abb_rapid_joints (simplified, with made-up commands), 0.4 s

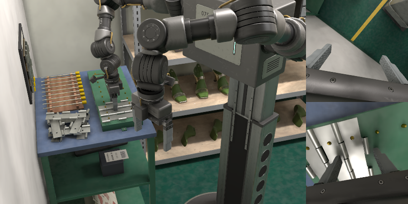R joints 68 79 -121 115 -42 -24 -37, 259 -494 49, 0 0 -100, -44 -90 0, 72. L joints 121 14 -123 79 -72 35 151, 600 186 415, 0 0 -100, 0 100 0, 110. Torso joints 883. Base. Camera 1184 882 1105, -54 -64 -54, -75 66 -2
T_ROB_R: MoveAbsJ [67.9,79.3,-120.5,115.4,-41.8,-23.8,-37.2], v10, fine, tool0;
T_ROB_R: g_MoveTo 71.6;
T_ROB_L: MoveAbsJ [121.4,13.9,-123.3,78.8,-71.8,34.5,151.4], v10, fine, tool0;
T_ROB_L: g_MoveTo 110.0;
Set_torso [882.6];
Set_base [0.0,0.0,0.0];

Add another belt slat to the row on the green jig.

T_ROB_R: MoveAbsJ [69.2,80.4,-119.8,116.7,-44.0,-23.6,-36.7], v30, fine, tool0;
T_ROB_L: MoveAbsJ [121.4,14.0,-123.2,78.9,-71.8,34.5,151.5], v10, fine, tool0;
